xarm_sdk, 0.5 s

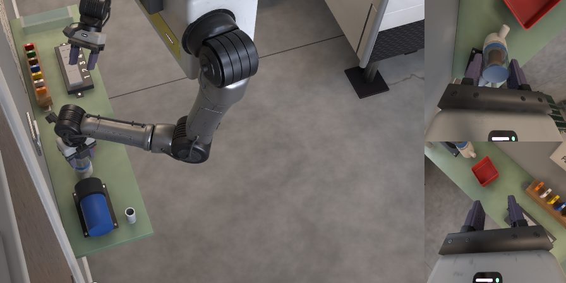R 221 -276 186, 54 46 -71, 64 -76 0, 46. L 349 -31 112, 0 1 -100, -99 -11 0, 49. Base. Camera 546 993 1803, -28 -44 -85, -87 50 2
right.set_servo_cartesian([220.6, -275.8, 185.6, -179.7, -45.0, 39.9])
right.set_gripper_position(416)
left.set_servo_cartesian([348.9, -31.4, 111.6, -179.8, 0.3, -83.4])
left.set_gripper_position(442)
base.move(0.0, 0.0, 0.0)

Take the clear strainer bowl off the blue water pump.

right.set_servo_cartesian([220.3, -276.0, 185.7, -179.7, -45.0, 39.9])
left.set_servo_cartesian([348.7, -33.3, 151.4, -179.9, 0.2, -83.5])
left.set_gripper_position(368)
